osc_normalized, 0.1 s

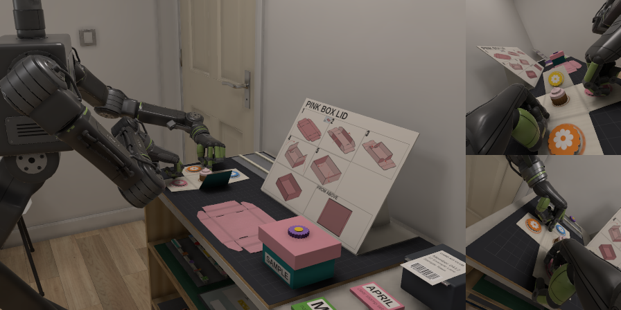R 336 163 813, 10 1 -100, 98 20 10, 16, tips 18 24 108, 18 68 108, 6 43 74, -10 40 66, -21 39 60. L 476 211 820, -8 -53 -84, -39 79 -47, 0, tips 21 -44 81, 17 -50 125, 6 -43 74, -10 -40 66, -22 -39 60. Base. Camera 168 -1205 1362, 25 91 -32, 96 -26 0

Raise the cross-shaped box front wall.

[0.018, 0.002, 0.053, 0.008, 0.003, 0.003, 0.72, 0.003, 0.008, 0.003, 0.000, 0.000, 0.000, 0.000, 0.000, 0.000, 0.000, 0.000, 0.000, 0.000, 0.000, 0.000, 0.000, 0.000, 0.000, 0.000, 0.000, 0.000, 1.00, 0.000, 0.000, 0.000, 0.000, 0.000, 0.000, 0.000, 0.000, 0.000, 0.000, 0.000, 0.000, 0.000, 0.000, 0.000, 0.000, 0.000, 0.000]
